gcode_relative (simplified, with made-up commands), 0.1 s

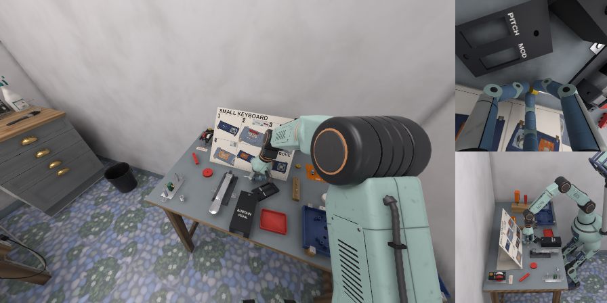R 537 77 24, 7 18 -98, 32 93 19, 10, tips 0 -12 143, 12 4 144, -13 5 144. Base. Camera 61 210 617, 75 0 -66, 0 -100 0

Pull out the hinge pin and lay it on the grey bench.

G91 G1 X0.8 Y-1.2 Z-4.6 A0.0 B0.0 C0.0 S0.0
